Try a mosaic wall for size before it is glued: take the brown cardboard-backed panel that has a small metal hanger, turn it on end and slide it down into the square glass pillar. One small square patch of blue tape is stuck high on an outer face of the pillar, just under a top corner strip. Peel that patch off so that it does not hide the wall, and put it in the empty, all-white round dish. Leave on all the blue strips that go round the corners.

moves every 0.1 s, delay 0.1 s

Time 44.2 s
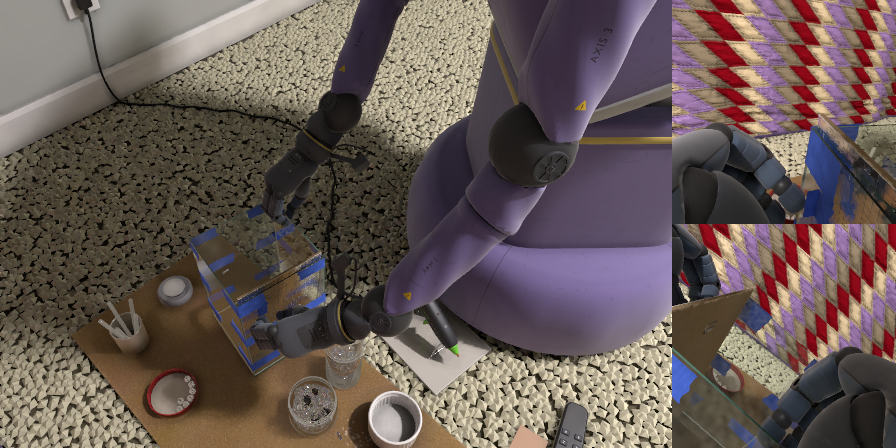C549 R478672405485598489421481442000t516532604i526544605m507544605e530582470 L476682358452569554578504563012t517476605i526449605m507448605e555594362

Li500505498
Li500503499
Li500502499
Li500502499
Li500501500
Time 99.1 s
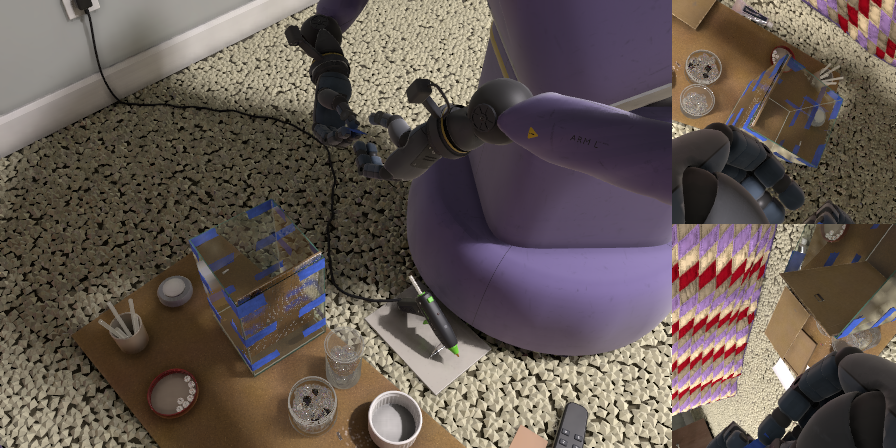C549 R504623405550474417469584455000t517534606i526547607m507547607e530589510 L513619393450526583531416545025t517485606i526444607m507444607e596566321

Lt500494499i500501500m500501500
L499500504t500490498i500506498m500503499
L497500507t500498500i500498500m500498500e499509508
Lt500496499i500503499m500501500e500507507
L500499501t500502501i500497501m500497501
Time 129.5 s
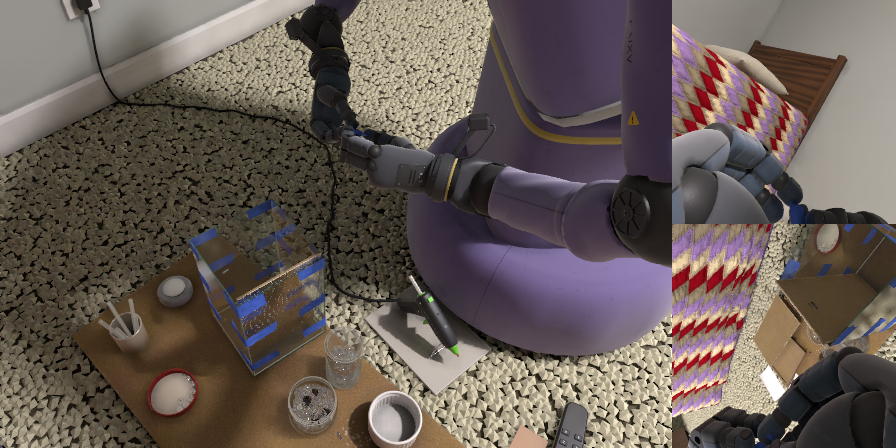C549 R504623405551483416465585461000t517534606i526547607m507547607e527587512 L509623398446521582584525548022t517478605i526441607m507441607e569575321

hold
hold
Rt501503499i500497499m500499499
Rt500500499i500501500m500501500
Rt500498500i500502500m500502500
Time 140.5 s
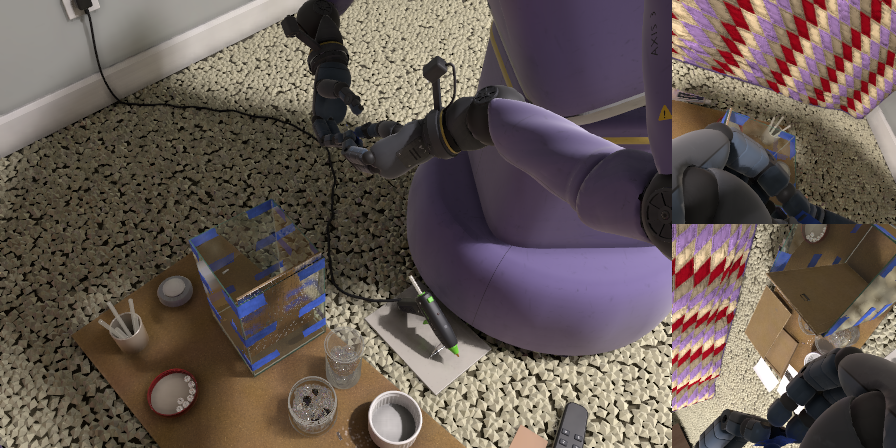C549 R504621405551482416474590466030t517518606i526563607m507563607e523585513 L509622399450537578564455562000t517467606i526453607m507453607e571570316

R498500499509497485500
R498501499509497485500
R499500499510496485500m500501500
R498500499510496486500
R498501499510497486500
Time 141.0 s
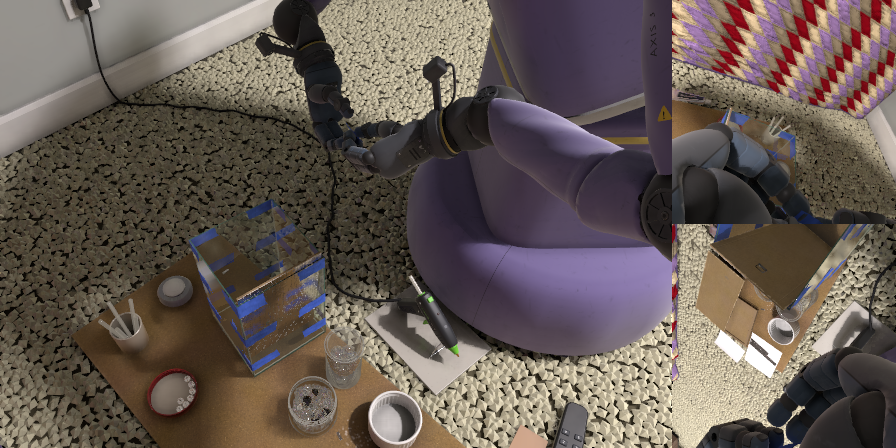C549 R503622404551482416505598482030t517518606i526563607m507563607e516581507 L509622399450537578564455562000t517467606i526453607m507453607e571570316

R499501499509497485500
R499501500509497485500
R499501500509497486500
R500501500506498492500
hold
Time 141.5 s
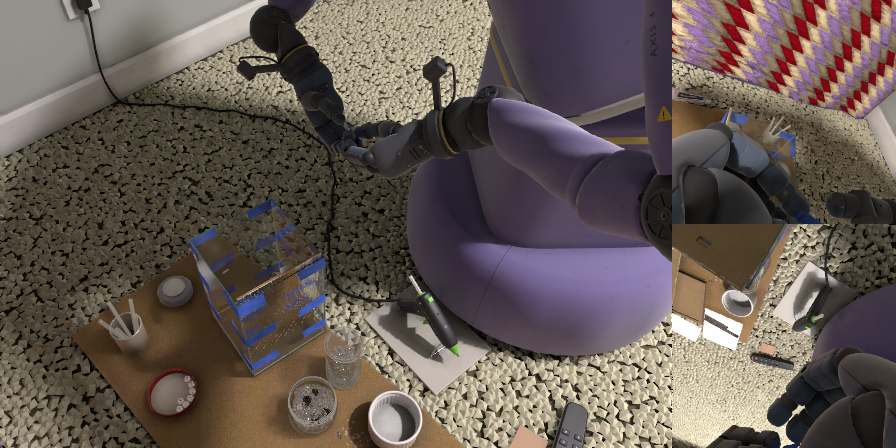C549 R502623404551482416533594500030t517517606i526563607m507563607e511578498 L509622399450537578564455562000t517467606i526453607m507453607e571570316

R501498500
hold
hold
hold
L504494494
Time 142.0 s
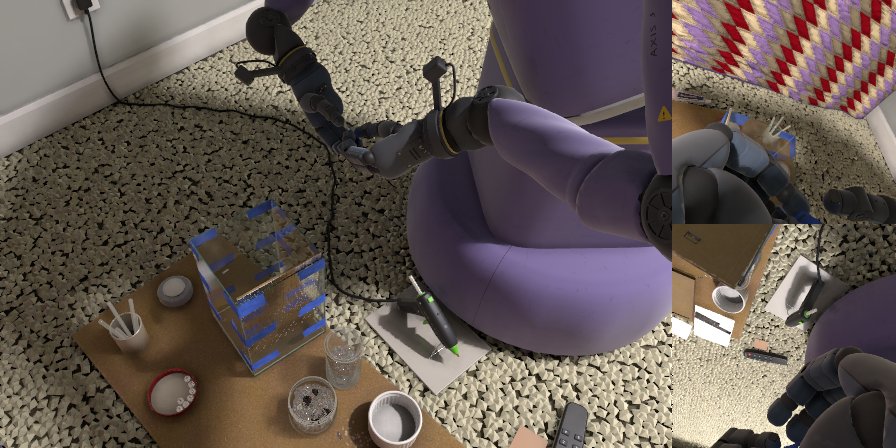C549 R502624403551483416535594502030t517517606i526563607m507563607e511577497 L509622398450537578564455562000t517467606i526453607m507453607e571570316

L508489486
L510488481
L512490478499501500500
L512504474496504504500
L511521470493506508500
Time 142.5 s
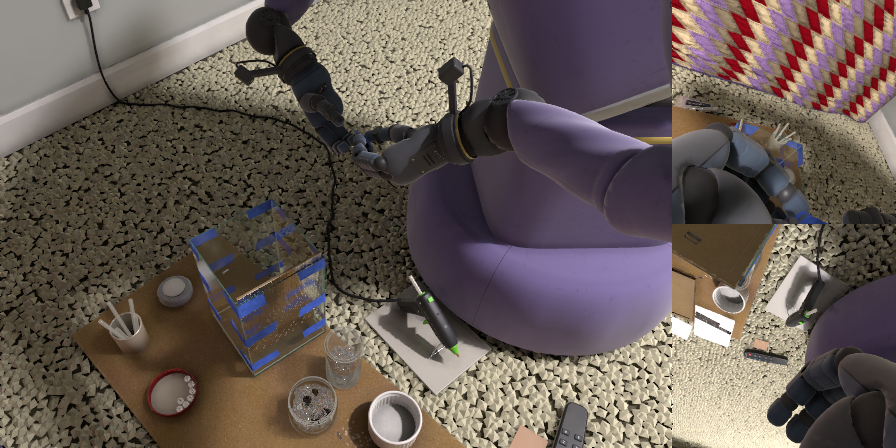C549 R502624403551483416535594502030t517517606i526563607m507563607e511577497 L513618390451538578565455562000t517467606i526453607m507453607e572561309

L510531468491508510500e500495497
L509534470491508510500
L508535471491508510500
L509536471490509510500
L509535471490509510500
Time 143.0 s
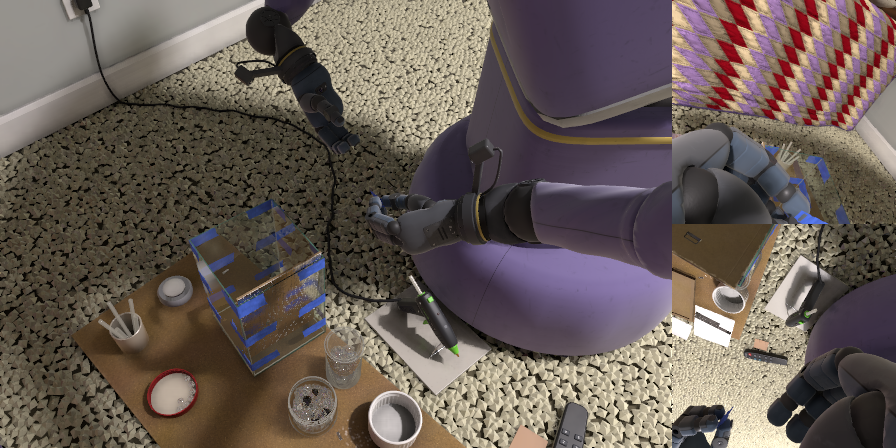C549 R502624403551483416535594502030t517517606i526563607m507563607e511577497 L518635374455542579579478557000t517467606i526453607m507453607e574559308

L508533472491508510500
L508534472490508510500
L508533473490507509500
L505527479490502500500
L503521486489497490500
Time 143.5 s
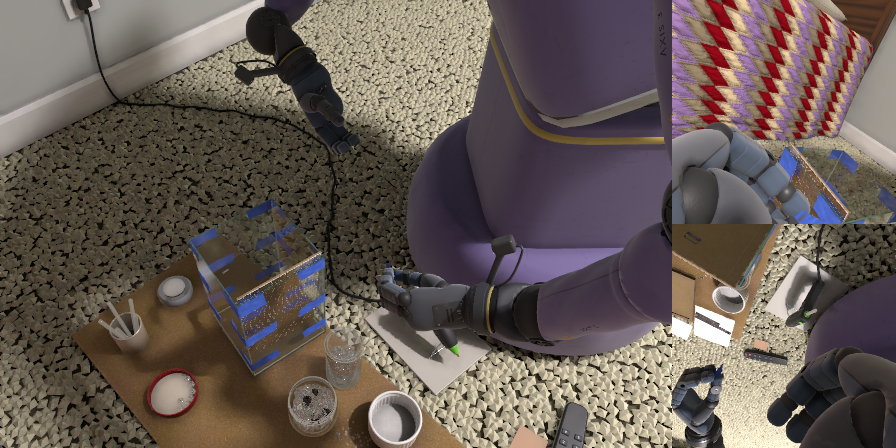C549 R502624403551483416535594502030t517517606i526563607m507563607e511577497 L522656357458548577589503546000t517467606i526453607m507453607e573569315

L502518489489494487500e499497498
L502516490490494487500
L501515491490494487500
L501516491490494487500
L501517491490494487500
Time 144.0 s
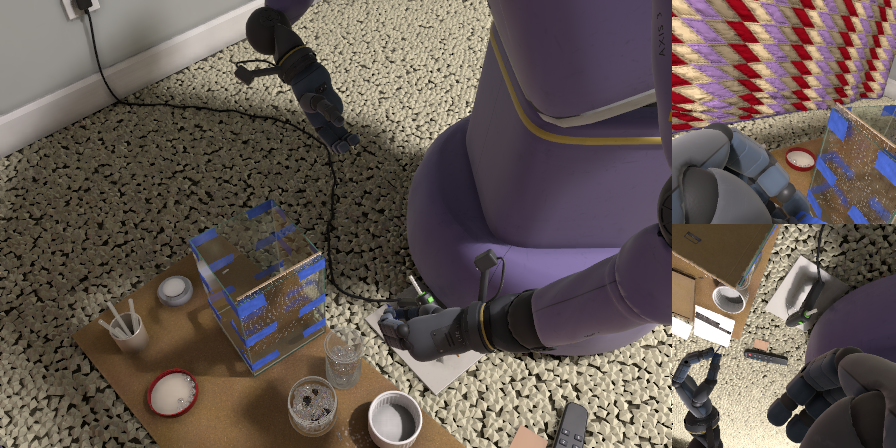C549 R502624403551483416535594502030t517517606i526563607m507563607e511577497 L523667351465570562584494554000t517467606i526453607m507453607e573568315

L501517491490494487500
L501516491490494486500
L501516491490494487500
L501517491489494487500
L501517491489494486500
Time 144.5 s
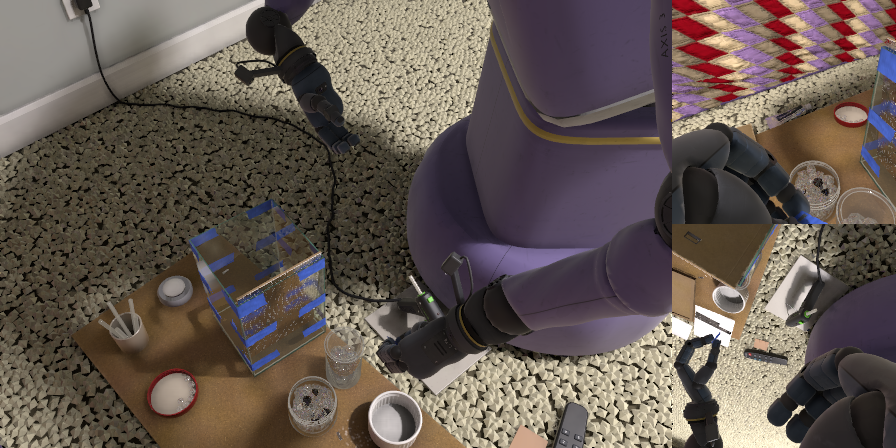C549 R502624403551483416535594502030t517517606i526563607m507563607e511577497 L524676346477585547576485564000t517467606i526453607m507453607e573571317

L501516491490494486500
L501516492490494487500
L501512493492496490500
L501507496495498494500
L499505498496498495500
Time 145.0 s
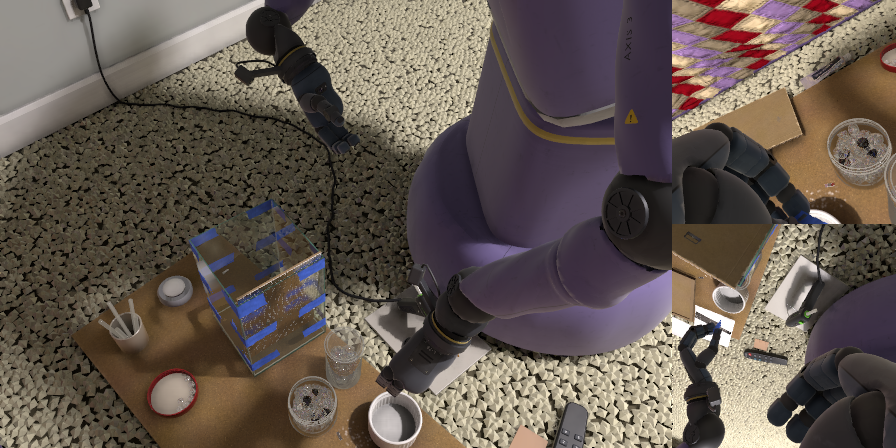C549 R502624403551483416535594502030t517517606i526563607m507563607e511577497 L524687340497596527563481575000t517467606i526453607m507453607e566575321

L496505503497498496500e509512514
L499505500497498495500e526515520
L501505497497498495500e530517526
L496505498497499497500e526519534
L502507496496498496500e524520540
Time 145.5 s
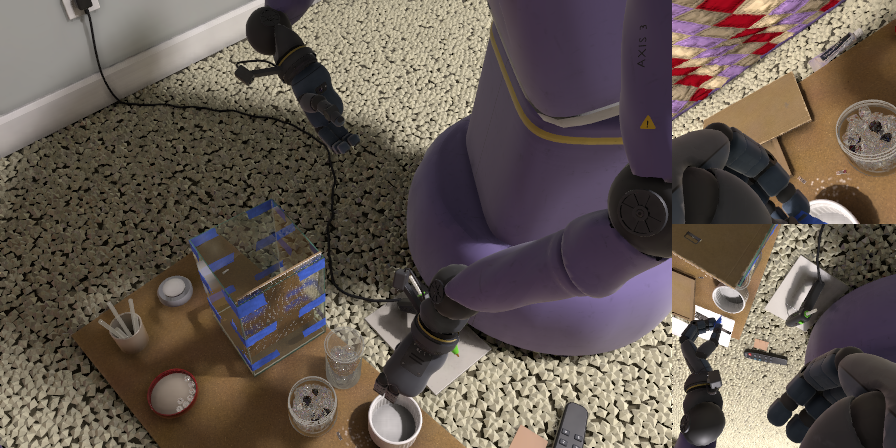C549 R502624403551483416535594502030t517517606i526563607m507563607e511577497 L523691340504598522559480579000t517467606i526453607m507453607e574581329

L508508492496498495500e515515534
L507508493496498496500e501510521
L502507496497498497500e492507513
L499512498498499497500e485509513
L499520498
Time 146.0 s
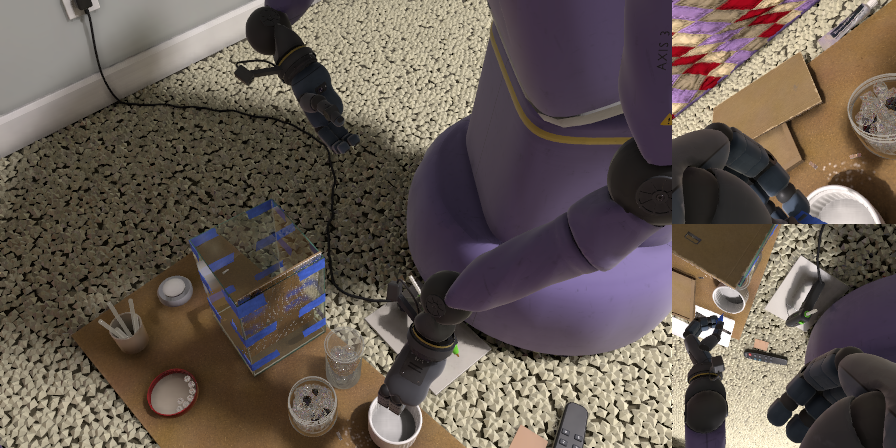C549 R502623403551483416535594502030t517517606i526563607m507563607e511577497 L525695337511598517554480582000t517467606i526453607m507453607e579588344

L500525498499500500500
L500524498
L500517499
L499510498499500501500
L498506496498500501500
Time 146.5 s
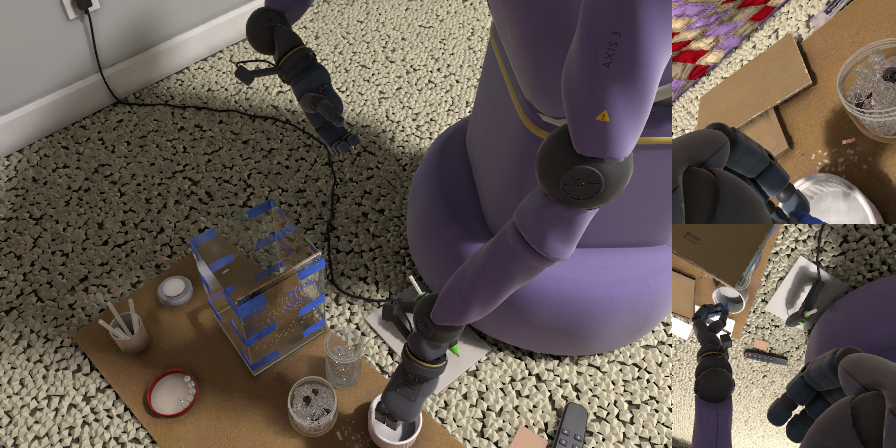C549 R502624403551483416535594502030t517517606i526563607m507563607e511577497 L525709336512598515554480582000t517467606i526453607m507453607e564593354

L500504500500500500500e463499515
L502501502
hold
hold
hold
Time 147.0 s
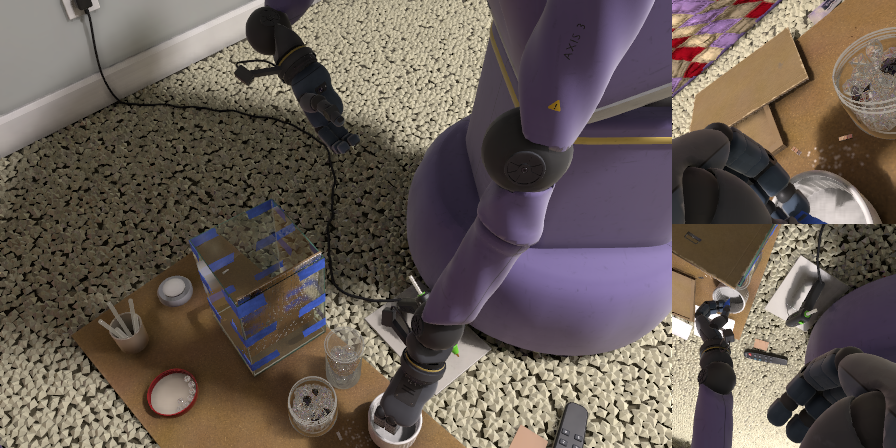C549 R502624403551483416535594502030t517517606i526563607m507563607e511577497 L525711335512598515554481582000t517467606i526453607m507453607e553593359

hold
Li500501499
Lt500499500i500501500
Lt500501500i500499500m500499500
Lt500503500i500497500m500497500
Lt500505500i500495500m500495500
Lt500509500i500490500m500491500
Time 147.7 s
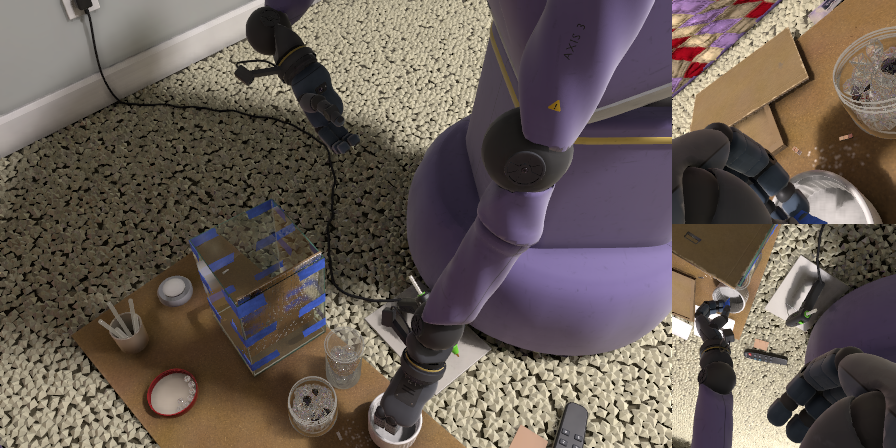C549 R502624403551483416535594502030t517517606i526563607m507563607e511577497 L525711335512598515554481582000t517468606i526452607m507452607e553593359

Li500490500
Li500491500
Li500494499
hold
Lm500502500
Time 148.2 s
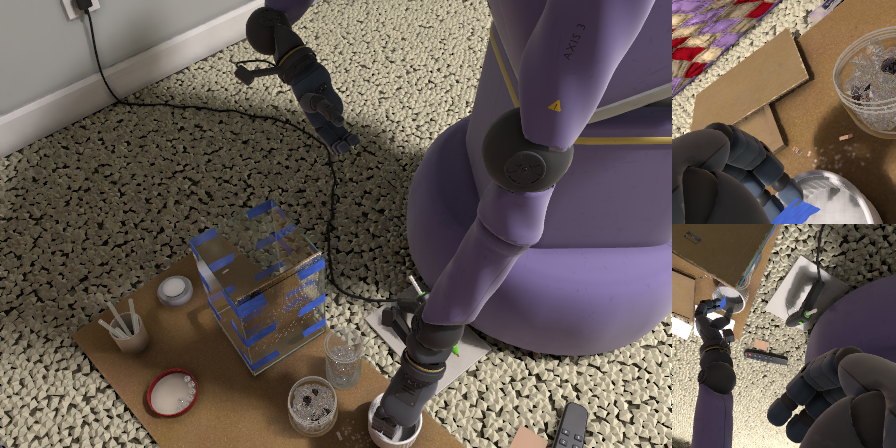C549 R502624403551483416535594502030t517517606i526563607m507563607e511577497 L525711335512598515554481582019t517476606i526442607m507442607e553593359

Li500498499
hold
Li500499499
Li500499500
hold
Li500500499
Li500500499
Li500500499
Li500501500
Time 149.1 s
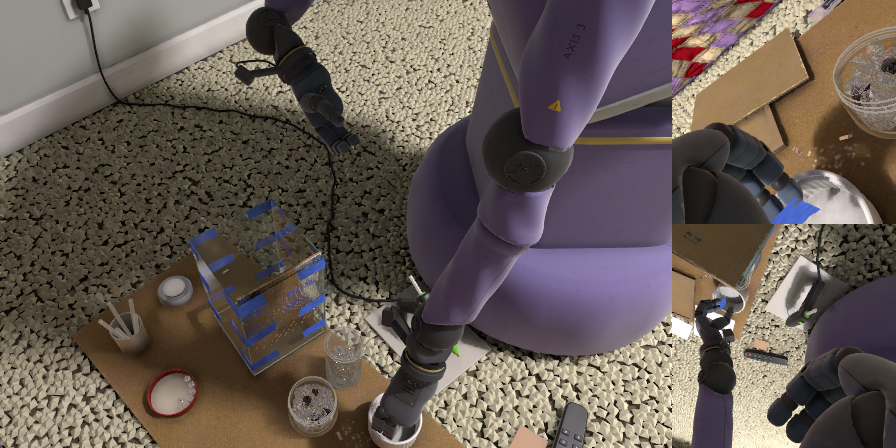C549 R502624403551483416535594502030t517517606i526563607m507563607e511577497 L525711335512598515554481582020t517477606i526442606m507442606e553593359

L501498501500500499500t500504500i500496500m500497500
L502499503502500498500i500495500e499500500
L502499505503500498500t500508500i500490500m500493500e505501498
L502497504502500498500i500491499m500495500e510501497
L502496503502500498500t500507499i500489499m500494500e512501497
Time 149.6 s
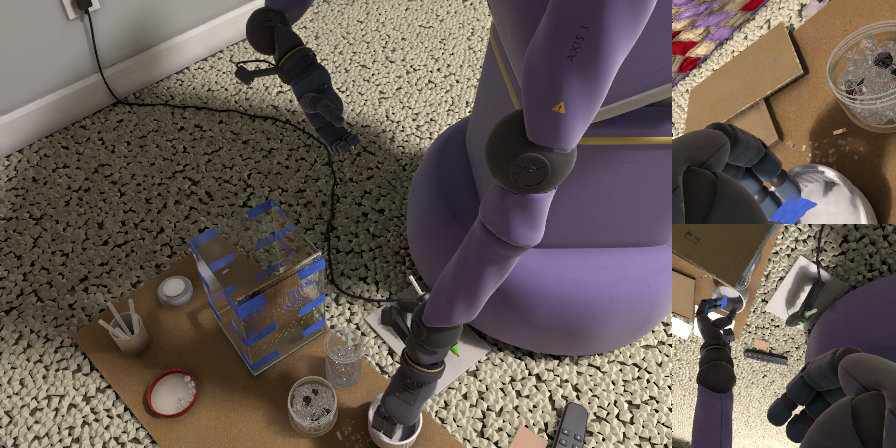C549 R502624403551483416535594502030t517517606i526563607m507563607e511577497 L525712337515597518553477582030t517482606i526436606m507436606e553594358

L502496503503500498500t500507499i500489499m500495500
L503497503503500498500t500507499i500488499m500495500
L502497503503500497500t500507500i500487499m500495500
L501497504503500497500t500508501i500487499m500495501
L499497505503501498500t500508501i500486499m500496501e501501506
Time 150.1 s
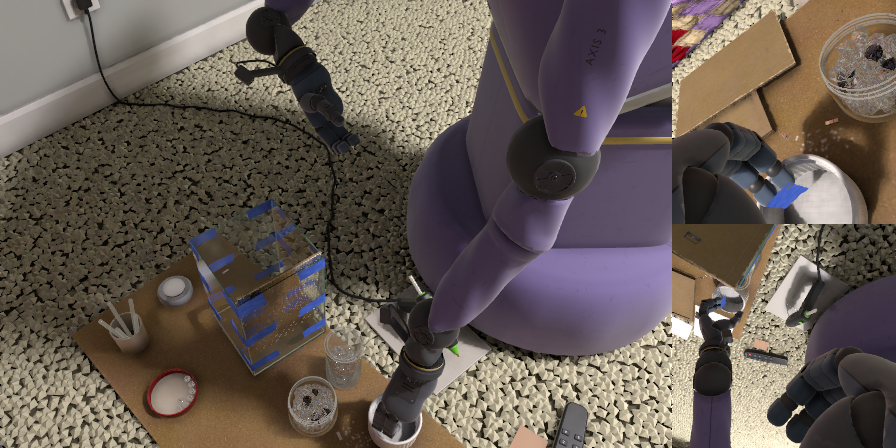C549 R502624403551483416535594502030t517517606i526563607m507563607e511577497 L526711338519596522552471580050t516491605i526425606m507425606e559594356

L501497504503501498500t500504500i500490499m500500501e501503513
L502498503503500498500t500507500i500486498m500497501e498503515
L503498503502500498500e495502514
L503498503502501498500t500509499i500484497m500495500e493501513
L502497503503501498500i500486497e491501511
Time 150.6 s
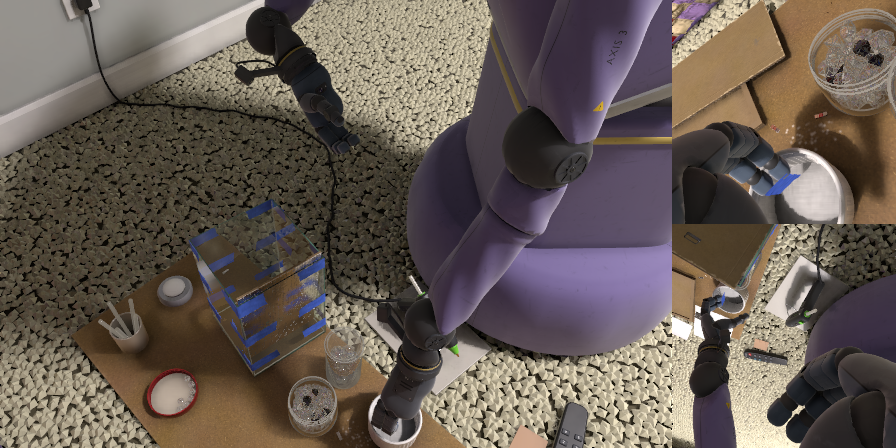C549 R502624403551483416535594502030t517517606i526563607m507563607e511577497 L527711340522594527551465579072t516501606i526414606m507414606e559595362

L502498504503500498500t500508498i500484496m500496500
L502498503503501497500i500486497m500500501e492500504
L502499503t500508497i500484494m500497499
L502500504501500499500
L504501503t500508496i500485491m500498497
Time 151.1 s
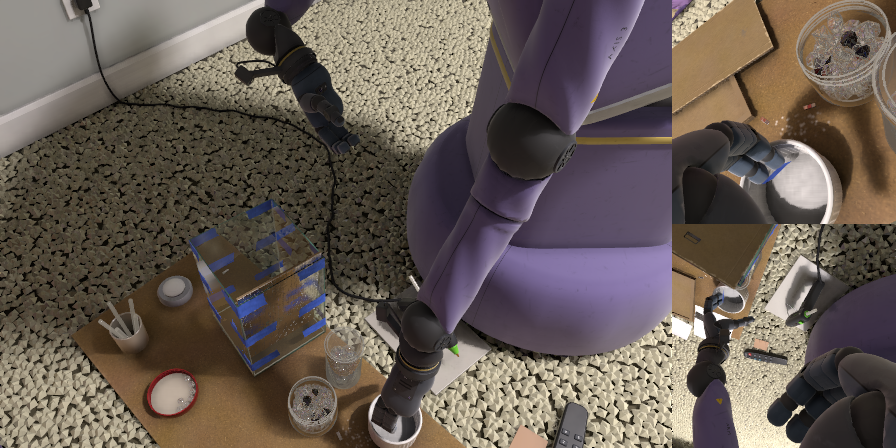C549 R502624403551483416535594502030t517517606i526563607m507563607e511577497 L528711342527591531550459576083t516512603i526400604m507400604e556595366

L503502503t500507497i500488492e484495486
L502502503e484495486
Li500493495e492498494
Li500495496
L500497501i500496498
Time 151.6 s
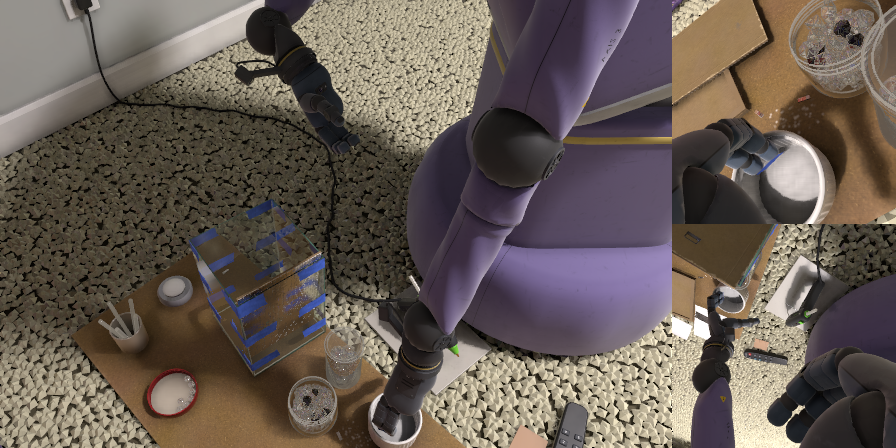C549 R502624403551483416535594502030t517517606i526563607m507563607e511577497 L529713343527591532550459576083t516519600i526394599m507394599e551594361

Li500497498
Li500498499
Li500499499
Li500499500
Li500499500
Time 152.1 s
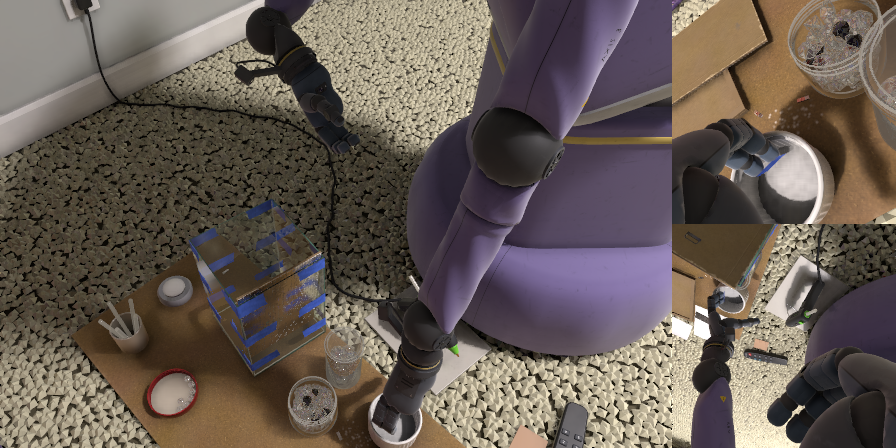C549 R502624403551483416535594502030t517517606i526563607m507563607e511577497 L529713343527591532550459576083t516520600i526396599m507396599e551594362

Li500499500
Li500499500
Li500499500
Li500502501
Lt507492503i500499500m500499500
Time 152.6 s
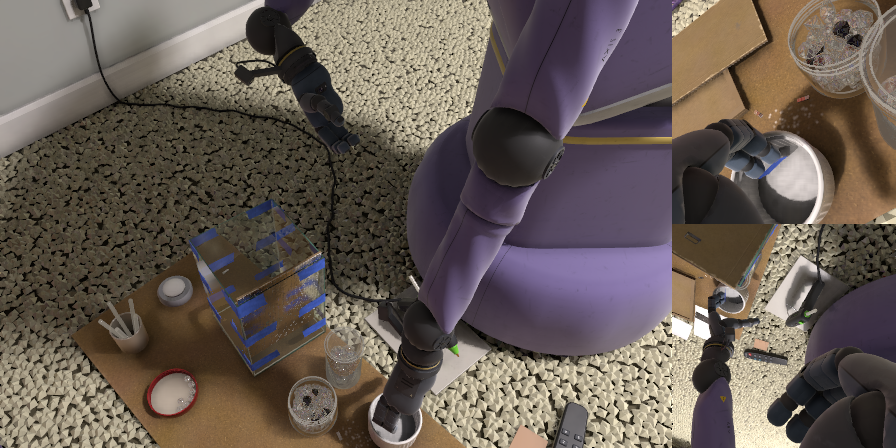C549 R502624403551483416535594502030t517517606i526563607m507563607e511577497 L529713343527591532550459576083t516520600i526398601m507398601e551594362

Lt536472503i500490497m500493498
Lt553445492i500479490m500482492
Lt546423474i500478488m500476486
Lt510417461i500481487
Lt485438468
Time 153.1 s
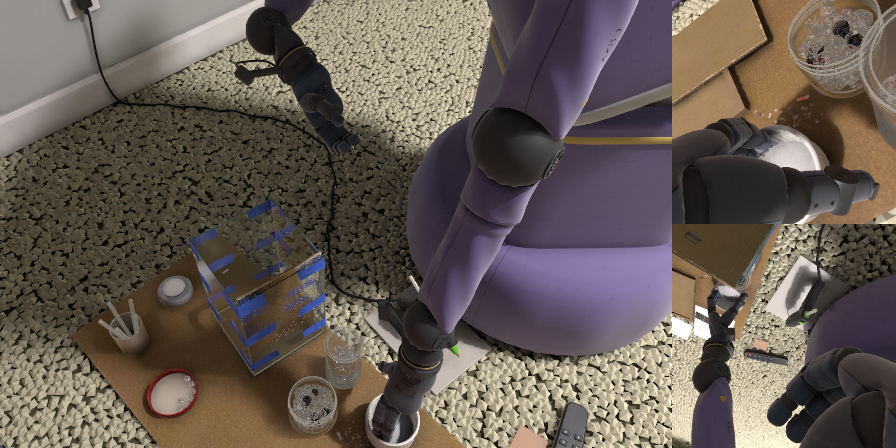C549 R502624403551483416535594502030t517517606i526563607m507563607e511577497 L529713343527591532550459576066t574460589i526379592m507379592e551594362

Lt477466483i500495495
Lt488491498i500499500m500508507
Lt492503507i500507507m500548522
Lt490511513i500517515m500591506
Lt483516514i500518513m500599482
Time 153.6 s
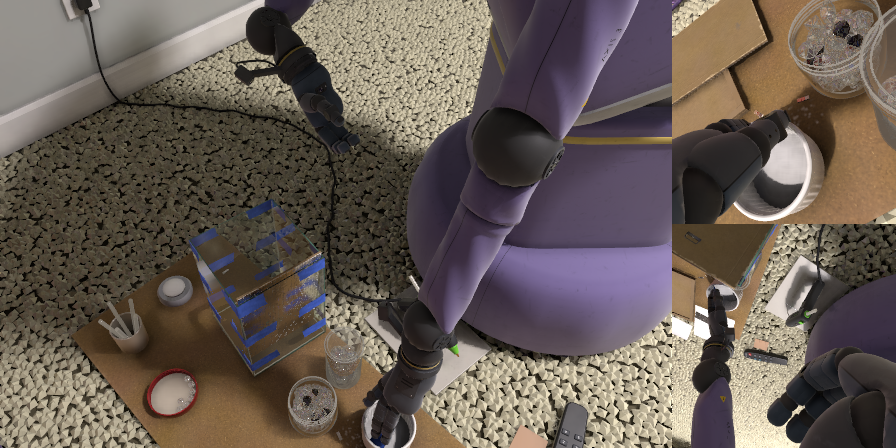C549 R502624403551483416535594502030t517517606i526563607m507563607e511577497 L529713343527591532550459576016t554417569i526385598m507385598e551594362

Lt482514510i500503503m500584463
Lt486509504i500487498m500562458
Lt492505502m500548458
Lt495500498i500463497m500542458
Lt495499499i500455495
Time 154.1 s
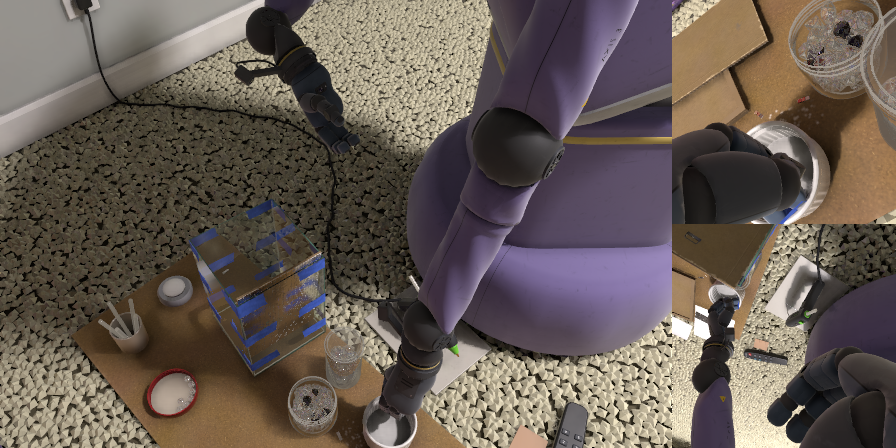C549 R502624403551483416535594502030t517517606i526563607m507563607e511577497 L529713343527591532550459576000t537434583i526441610m507442610e551594362

Lt496500499i500449494m500537459
Li500445491
Lt496500498i500441488
L499496497t496500499i500438486e494497492
L496495492i500436484e487494484
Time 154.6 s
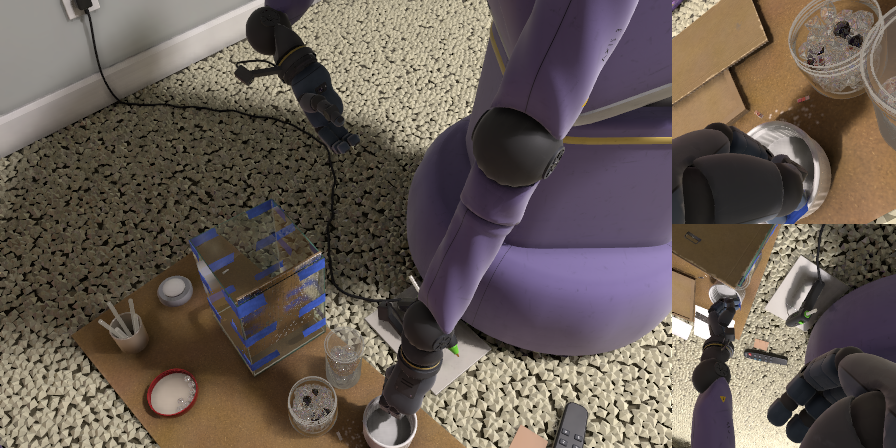C549 R502624403551483416535594502030t517517606i526563607m507563607e511577497 L529713343527591532550459576000t537436583i526442610m507442610e551594362

L494493489t497499498i500434482e487494484
L494494491501500500500t497499499i500432480e492496489
L496495494t497499498i500431478e496498495
Le499500499
hold
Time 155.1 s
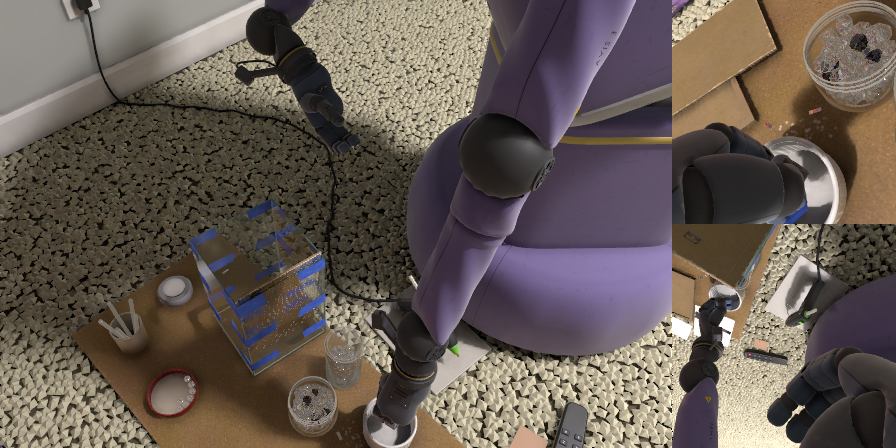C549 R502624403551483416535594502030t517517606i526563607m507563607e511577497 L526712339527591532550458576000t537437582i526442610m507442610e546591355

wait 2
Lt496499499
hold
L500497500e503501504
Le503501504
L501497500
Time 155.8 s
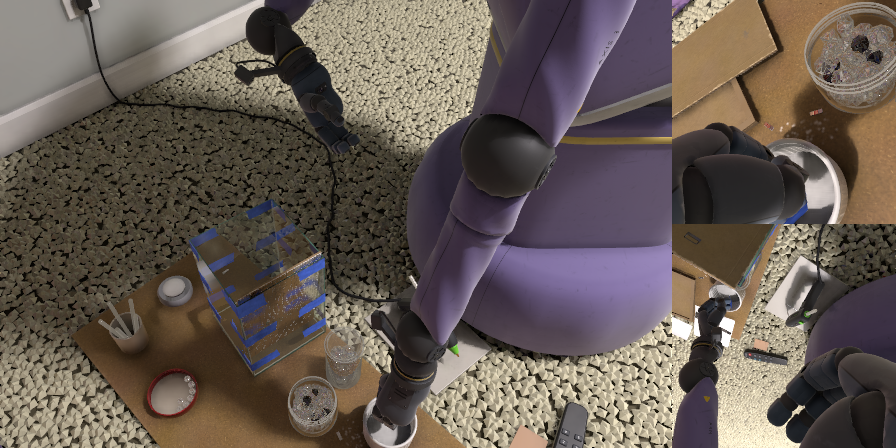C549 R502624403551483416535594502030t517517606i526563607m507563607e511577497 L526712338527591532550458576000t537437582i526442610m507442610e546592356

Lt497499499
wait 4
Lt496499499
Lt496499500
Lt496499499
hold
Lt497499499
hold
hold
Lt496498499
L499497505t496499499e506504513
L502497509t496499500e516509533
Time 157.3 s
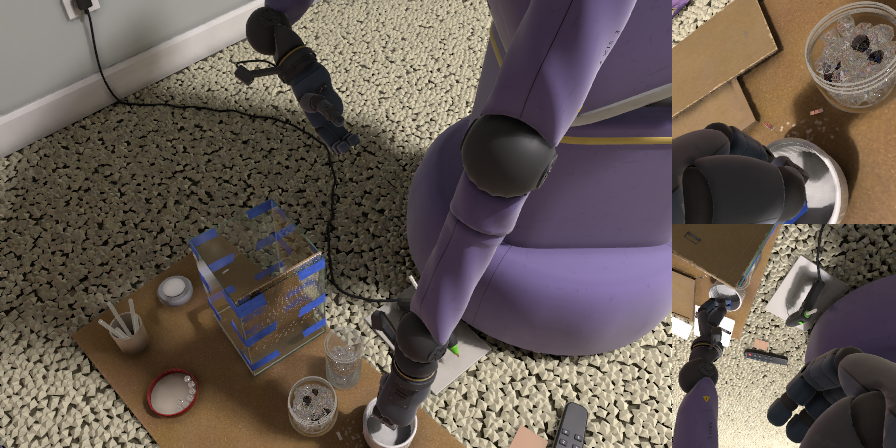C549 R502624403551483416535594502030t517517606i526563607m507563607e511577497 L526712338527591532550458576000t537438582i526442610m507442610e547592356

L509496511t496499499e520510538
L512495510t496499500e517506528
L506495507t496498499e508502514
Lt496499500
Lt496499499
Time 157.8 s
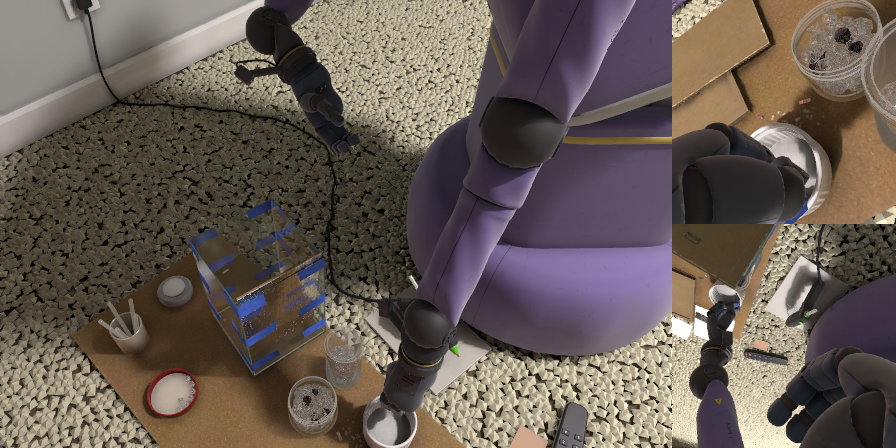C549 R502623403551483416535594502030t517517606i526563607m507563607e511577497 L529711343527591532549458576000t537438583i526442610m507442610e555595370

Lt496498498
Lt497499499
Lt496498498
Lt496500502i500462500m500535466
Lt498517516i500462499m500523481
Lt493555525i500451491m500492495
Lt486582514i500445485m500457489
Lt484577496i500450482m500451482
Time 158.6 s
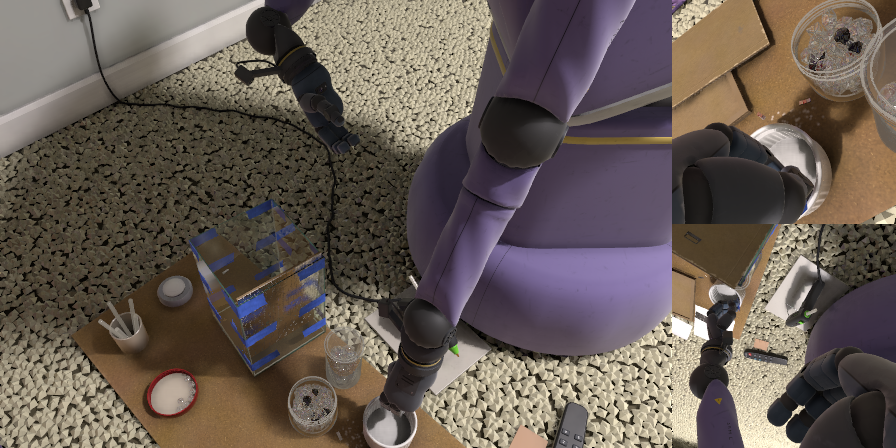C549 R502624403551483416535594502030t517517606i526563607m507563607e511577497 L529711343527591532549458576000t536452597i526436610m507436610e555595370

Lt486551485
Lt491524486i500485489
Lt498509493i500493493m500496496
Lt498503496i500496495
hold
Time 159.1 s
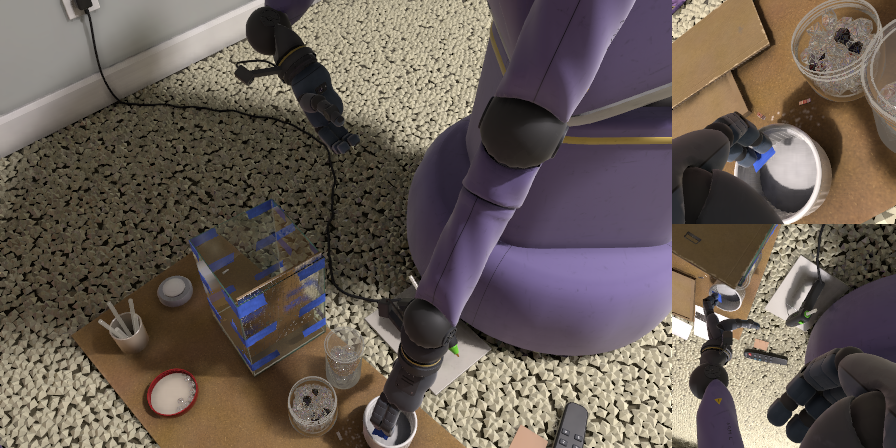C549 R502624403551483416535594502030t517517606i526563607m507563607e511577497 L529711343527591532549458576083t519529593i526387593m507387593e555595370

Lt497501498
Lt499501499i500498498
L501498501i500498499
L503499503
L504502503i500499500
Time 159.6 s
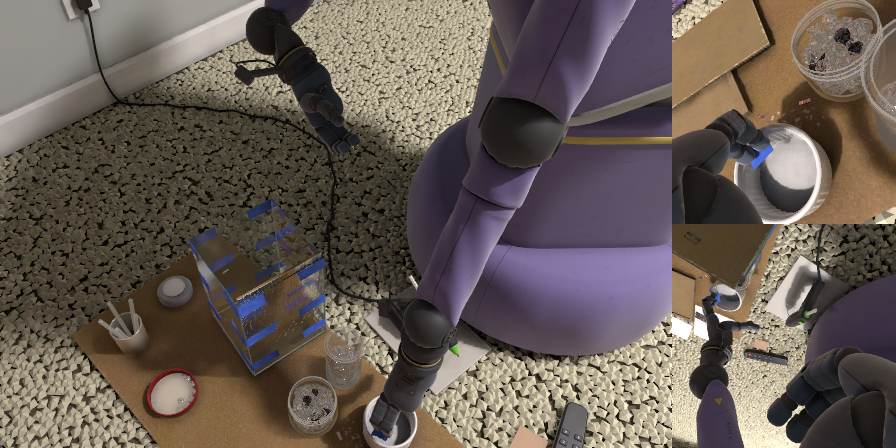C549 R502624403551483416535594502030t517517606i526563607m507563607e511577497 L529711343527591532549458576083t517531590i526386590m507386590e555595370

L502505501
L499503499
L499500498i500499500
L499498498i500499500
L499497498i500500501
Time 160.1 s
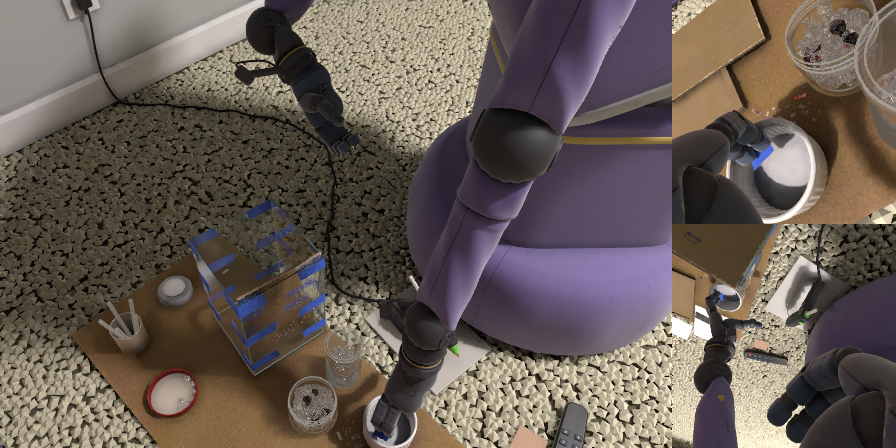C549 R502624403551483416535594502030t517517606i526563607m507563607e511577497 L530713343527591532550458576083t517531590i526386591m507386591e550594362

L500496498e503502506
L500494498e509504517
L499493499e511505519
L499492498e510503514
L499493498i500500499e506501507
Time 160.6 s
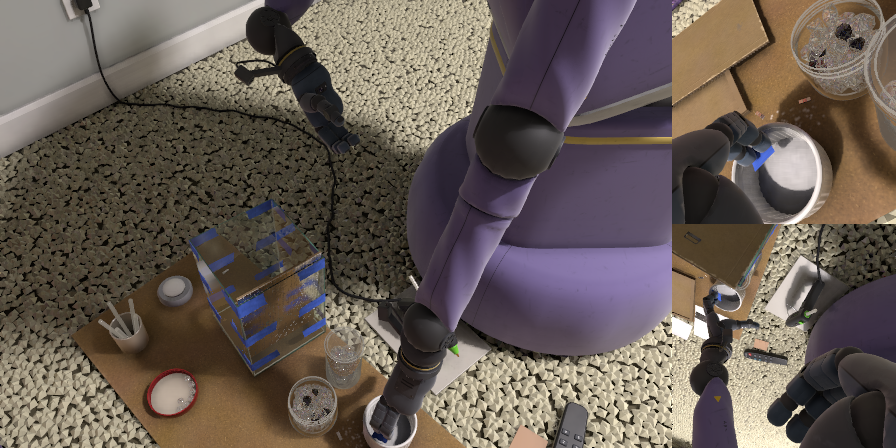C549 R502623403551483416535594502030t517517606i526563607m507563607e511577497 L529712342527591532549458576083t517531590i526387592m507387592e553595366

Le502500502
hold
Li500499500
Li500500501
hold
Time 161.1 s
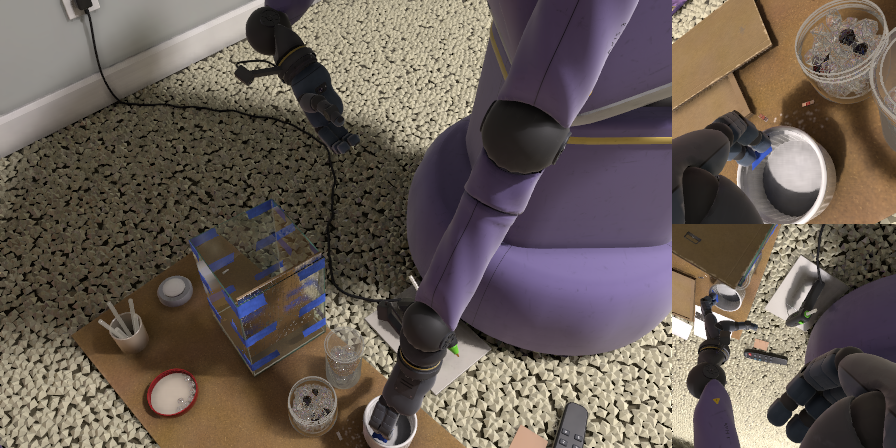C549 R502624403551483416535594502030t517517606i526563607m507563607e511577497 L529711342527591532549458576083t517531590i526387592m507387592e555595368

L501499501
L502501501499500500500
L502504500
L500503500500500500500
L498499499
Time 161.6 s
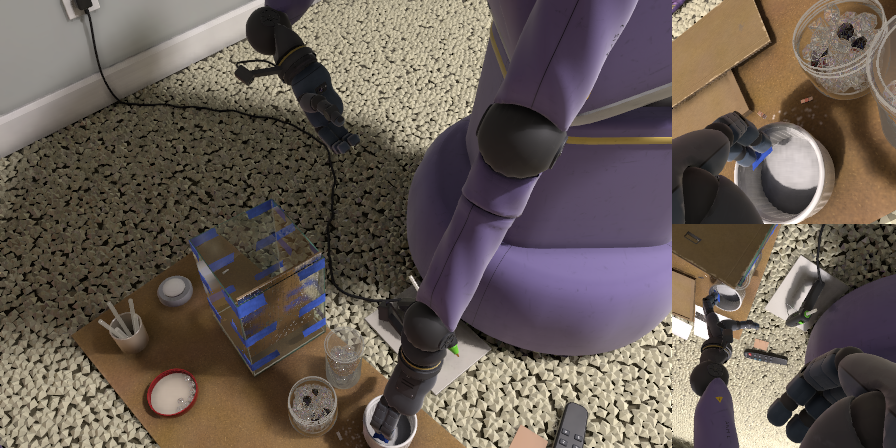C549 R502624403551483416535594502030t517517606i526563607m507563607e511577497 L529712342527591531549459576083t517531590i526387592m507387592e552594364

L499497499e492496489
L500496498e488493483
L500495497e489493483
L500495498e493495490
L499495499e496497495
